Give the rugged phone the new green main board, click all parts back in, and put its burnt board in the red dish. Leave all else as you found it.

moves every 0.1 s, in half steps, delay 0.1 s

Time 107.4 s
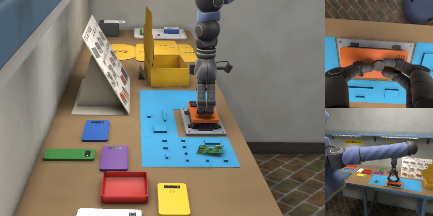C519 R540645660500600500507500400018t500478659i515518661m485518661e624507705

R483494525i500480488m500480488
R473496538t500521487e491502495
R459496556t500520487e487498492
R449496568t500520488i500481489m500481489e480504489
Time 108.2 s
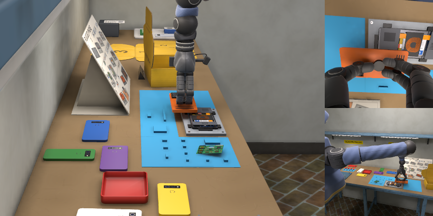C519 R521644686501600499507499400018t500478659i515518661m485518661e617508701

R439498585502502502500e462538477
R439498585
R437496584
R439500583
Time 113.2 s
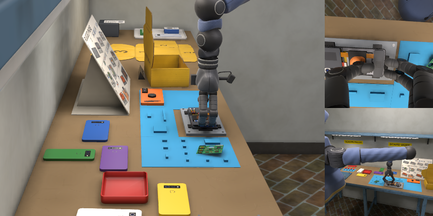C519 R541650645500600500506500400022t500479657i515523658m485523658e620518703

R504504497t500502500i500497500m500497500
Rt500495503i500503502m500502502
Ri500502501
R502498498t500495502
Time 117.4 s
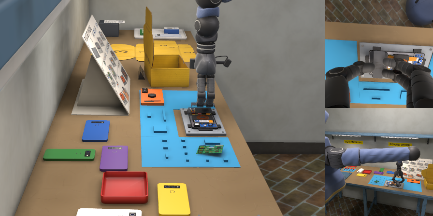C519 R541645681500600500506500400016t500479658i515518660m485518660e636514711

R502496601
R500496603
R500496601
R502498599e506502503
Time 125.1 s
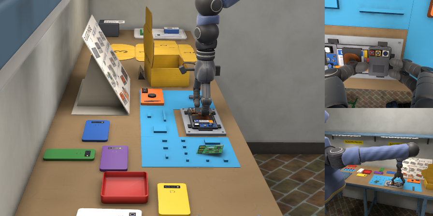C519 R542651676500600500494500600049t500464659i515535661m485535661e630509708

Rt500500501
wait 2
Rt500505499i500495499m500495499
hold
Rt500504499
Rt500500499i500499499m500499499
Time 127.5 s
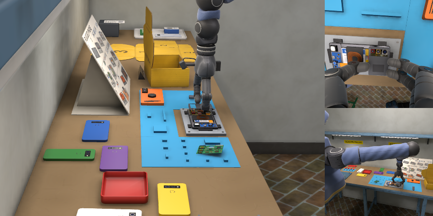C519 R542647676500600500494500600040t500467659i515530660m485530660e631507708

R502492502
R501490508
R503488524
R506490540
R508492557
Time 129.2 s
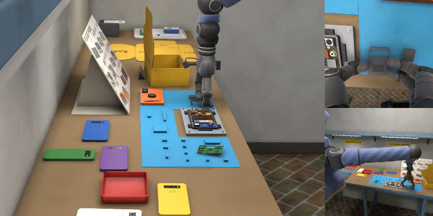C519 R545654706500600500494500600040t500467659i515529660m485529660e638511712

R502500498t500503499i500498500m500498500
Rt500500501i500502502m500502502
Rt500497501i500506503m500506503
Rt500495503i500507504m500508504
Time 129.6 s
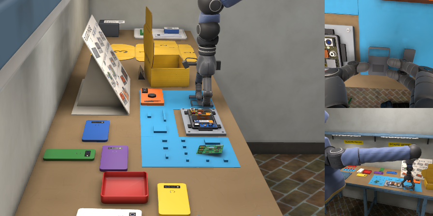C519 R545654706500600500494500600042t500467659i515531661m485530661e638511712

Rt500495503i500507503m500508503
Rt500496502m500504501
Ri500502500m500501500
R500498498t500499500
Rt500501500
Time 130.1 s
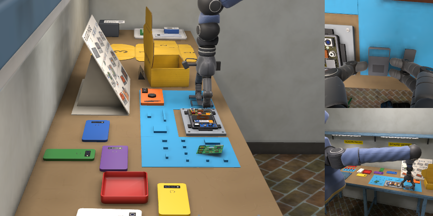C519 R545654706500600500494500600053t500461662i515536663m485537663e638511712

R502494498t500501500
R502490498
R502484498
R502480498
R502482498
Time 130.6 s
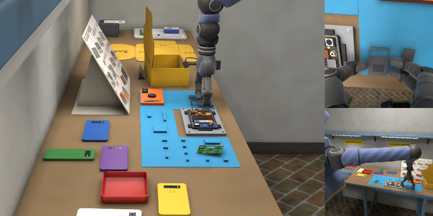C519 R545653706500600500494500600053t500462662i515537663m485537663e639510713

R501486496
R501490496
R502492498
hold
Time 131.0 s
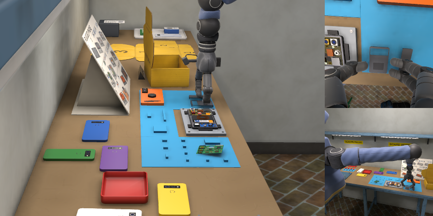C519 R545651706500600500494500600053t500462662i515537663m485537663e640510713

hold
hold
R502490498t500502499i500499500m500499500
R501482496t500504498i500497499m500497499
R500474484t500502499i500499500m500499500
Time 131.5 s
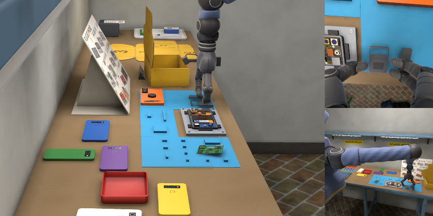C519 R545650706500600500494500600051t500463662i515536663m485536663e640509713

R498470468t500503499i500497499m500497499
R494474444t500505499i500496499m500496499
R493482424t500506498i500494498m500494498e476492489
R491492410t500505498e466498485
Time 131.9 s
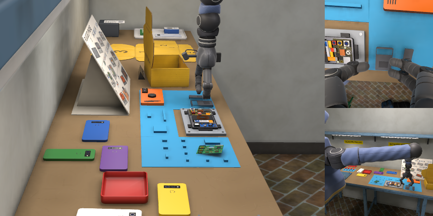C519 R544645698500600500494500600043t500467660i515533662m485533662e638507712

R491496404t500497499i500501498m500501498e463498483
R492498402
R490496400
R491496406
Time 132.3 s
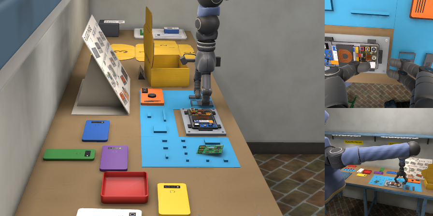C519 R541645678500600500494500600043t500467658i515532660m485532660e631506708

R492498414
R494500428
R494502444
R498506468
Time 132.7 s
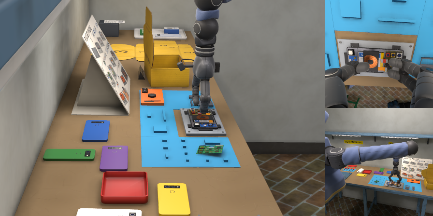C519 R539645662500600500494500600044t500466658i515533660m485533660e624507705

R500510484
R501508494
R501504496
hold
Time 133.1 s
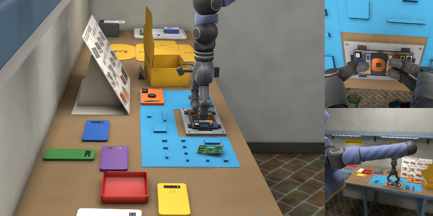C519 R539647659500600500494500600044t500466658i515533660m485533660e622508704

hold
hold
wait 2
R502506500
R502514500e491506495
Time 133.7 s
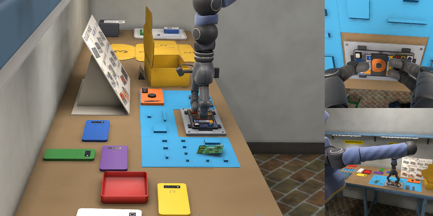C519 R539648659500600500494500600044t500466658i515533660m485533660e622509704

R502514500
R502508498
hold
hold
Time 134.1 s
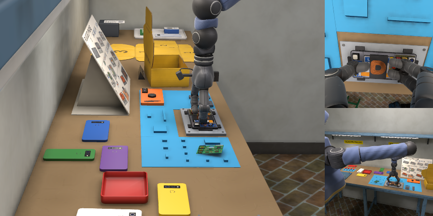C519 R539651659500600500494500600044t500466658i515533659m485533660e621509703

Ri500500501
Rm500500501
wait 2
Rt500506500i500495500m500495500
hold
Rt500506500i500495500m500495500
Rt500499500i500501500m500501500
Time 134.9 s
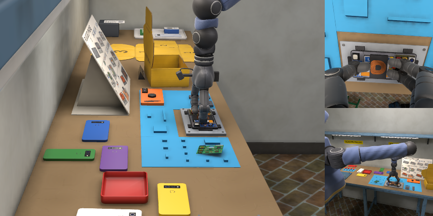C519 R539651659500600500494500600036t500470659i515529660m485529660e621509703

Rt500501499i500499500m500499500
Rm500499499
Rt500502499i500498500m500498500
Rt500503499
Rm500498500
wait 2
R502496498
R502494498
R502490498
R502488498
R502484498t500503499i500498500m500497500
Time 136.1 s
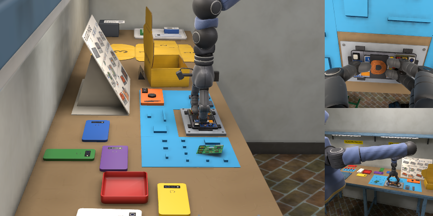C519 R539650659500600500494500600035t500471658i515528660m485528660e622509703

R502488498m500497499
R500488498
R500488498
R500488498
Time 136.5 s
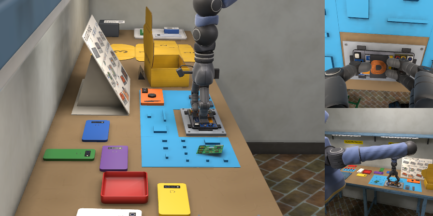C519 R539648659500600500494500600035t500471659i515528660m485528660e622508704

R502490498
hold
hold
hold
R503492504i500498499m500498499
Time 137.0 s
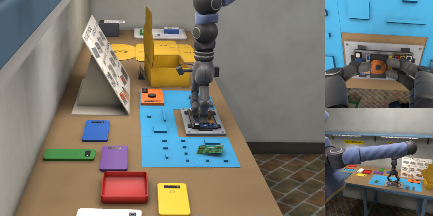C519 R539647659500600500494500600035t500471659i515528660m485528660e622507704

R502488512502502500500t500502499i500499499m500499499
R502486528500512500500t500501500m500499500
R504488544500526500500t500501500i500500499m500499500
R507492566500540500500t500501500i500500501m500500501
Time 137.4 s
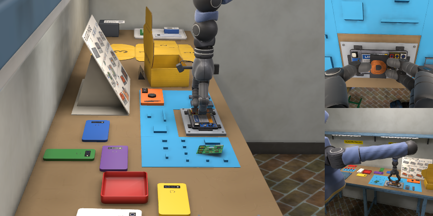C519 R539645665500600500503500600035t500471659i515528660m485528660e626507706

R508494584500548500500t500501500i500500501m500500501
R505496596500550500500m500499500e535512519
R506496600502552500500t500499500i500499500m500500499e531510516
R507496604502552500500i500499499e531514516
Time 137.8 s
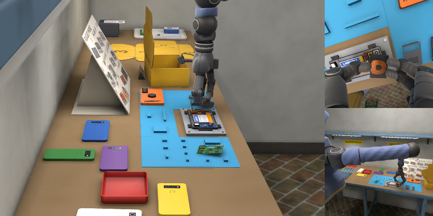C519 R540645685500600500538500592035t500471659i515528661m485528661e634509710

R509496606502552500500e528516514
R508496602502550502500e526514513
R509496604502552500500t500501500e522516511
R507496604502552500500m500499500e515516508
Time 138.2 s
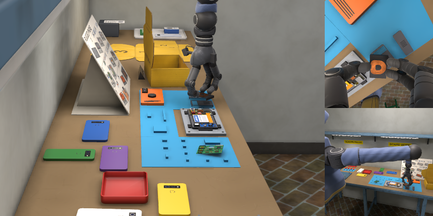C519 R542645707500600500570500571035t500470659i515527660m485528660e640511713

R507496604502552500500e509516505
R507498604502552500500t500501499e503518504
R506498602502552500500e492518497
R507510590502552500500
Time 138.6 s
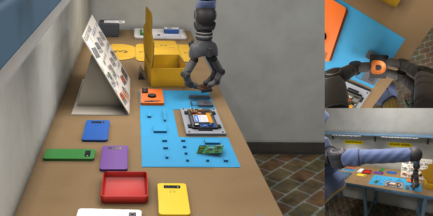C519 R543645730500600499592500539035t500470659i515528660m485528660e642514714

R506524572502550500500
R504530546502544502500
R503532520502532502500
R502524502502518502500i500501500
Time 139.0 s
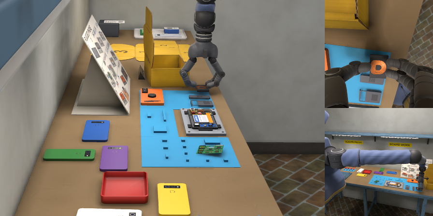C519 R544652741500600500600500509035t500470658i515528660m485528660e641520713

R501514496
hold
R502500498t500501500
Ri500499500
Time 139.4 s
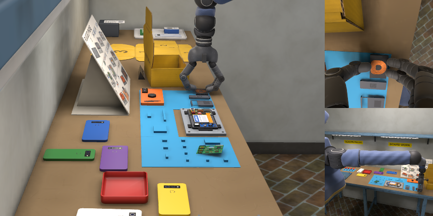C519 R544654741500600500600500506035t500470658i515528660m485528660e640521713

hold
Rt500502500
R502498498500500500500
Rt500497499i500504500m500504500
Rt500494500i500507500m500507500
R504500497t500493500i500508500m500508500
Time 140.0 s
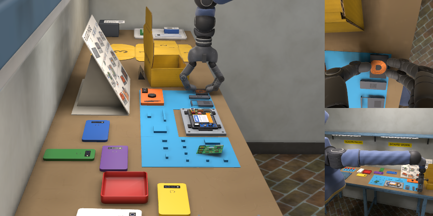C519 R544654741500600500600500506038t500469658i515530660m485529660e640521713

Ri500504500m500504500
Rt500498500i500501500
Ri500499500
Rt500501500
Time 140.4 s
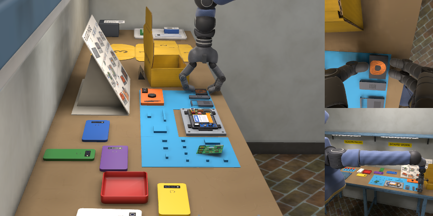C519 R544654741500600500600500506048t500464659i515535660m485535660e640521713

hold
R502492498
R502486498
R502482498
R502482498
R502482498
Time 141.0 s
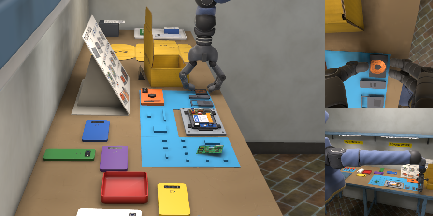C519 R544652741500600500600500506048t500465659i515535660m485535660e641520714

R500486498
R500490498
hold
hold
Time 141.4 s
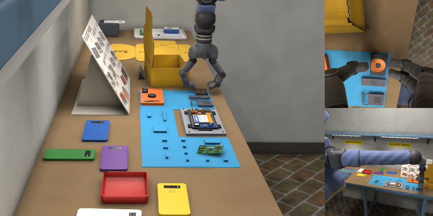C519 R544651741500600500600500506048t500465659i515535660m485535660e641520714

hold
R503488495t500507500i500492500m500491500
R503480494t500511500i500488500m500488500
R502472484t500510500i500488500m500488500
R501470465t500511500i500488500m500488500
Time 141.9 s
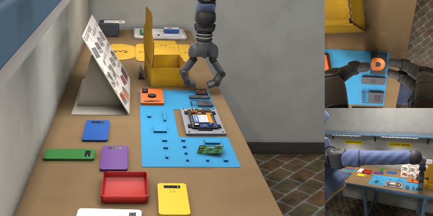C519 R544648741500600500600500506032t500472659i515527660m485526660e643518714

R504476439t500508500i500495500m500495500
R505484421i500495500m500495500e504494501
R505492406t500497499i500498499m500498499e500494500
R504496398t500499500i500498500m500498500
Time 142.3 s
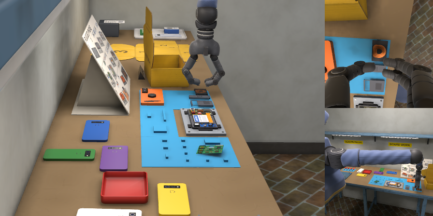C519 R544644728500600501600500506015t500481659i515518660m485518660e645516715

R506498396t500499499i500498499
R504496398t500505498i500496499m500497499
R506498398t500501500i500499500m500499500
R506498398t500504499i500497499m500497499e483502494
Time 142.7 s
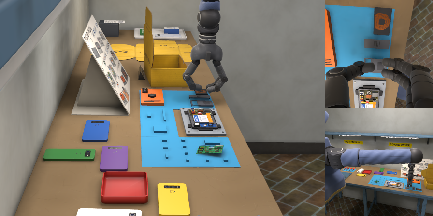C519 R545645706499600501600500506012t500481657i515515659m485516659e645516715

R506496396t500500501i500502501m500501501e476498489
R506496396
R506498400i500502501
R504496400
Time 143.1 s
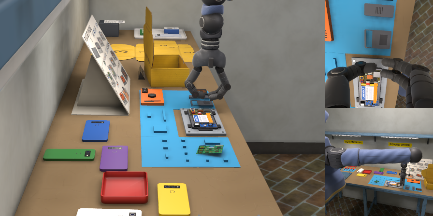C519 R546645685499600501600501506012t500482658i515516660m485516660e641516713

R505498404
R504498411
R504502425e467502482
R504504443
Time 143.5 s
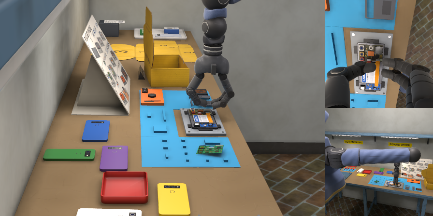C519 R546645666499600501600501506012t500482658i515517660m485517660e634517711

R503508465
R502510484
R501510496
R502506498
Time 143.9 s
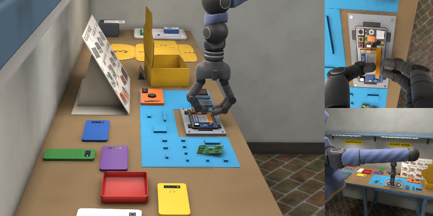C519 R546648660500600500600500506012t500482658i515517660m485517660e632518709

hold
hold
hold
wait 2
R502506498
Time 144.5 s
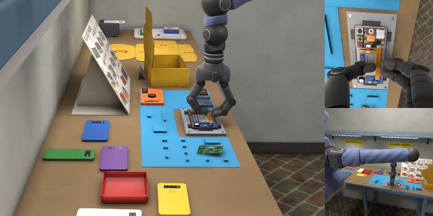C519 R546648659500600500600500506012t500482658i515517660m485517660e632518709

R501514496
R501512496
R500506498
hold
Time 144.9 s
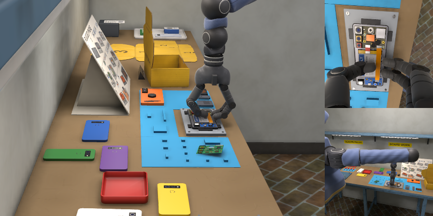C519 R546651659500600500600500506012t500482658i515517660m485517660e631520709

hold
Rt500499502
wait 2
Rt500504501i500495500m500495500
R504498497
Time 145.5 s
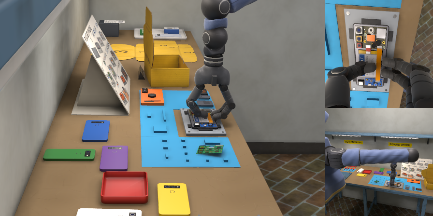C519 R546651659499600500600501506010t500483658i515516660m485516660e631520709

Ri500495500m500495500
Rt500499500i500498500m500499500
Rt500504497i500496497m500495497
Rt500510493i500491494m500491494
Rt500515491i500488493m500488493
Ri500488493m500488493
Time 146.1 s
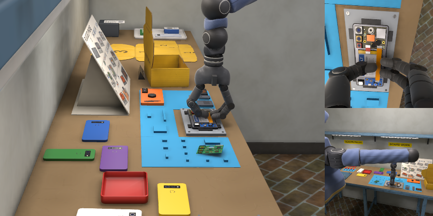C519 R546651659500600500600500506002t500487657i515511659m485512659e631520709

Rt500513492i500488494m500488494
Rt500512493i500489495
Rt500510494i500491496m500490496
Rt500508496i500492497m500492497
Rt500505497i500494498m500494498
Rt500503498i500496498m500496498
Rt500501499i500498499m500498499
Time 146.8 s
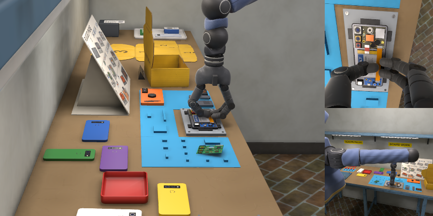C519 R547651659500600500600500506000t500488657i515511659m485511659e631520709

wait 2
R498498498i500498500
R498496498
R498492498
R498490498500500500500
R498488498
R497486496t500500499
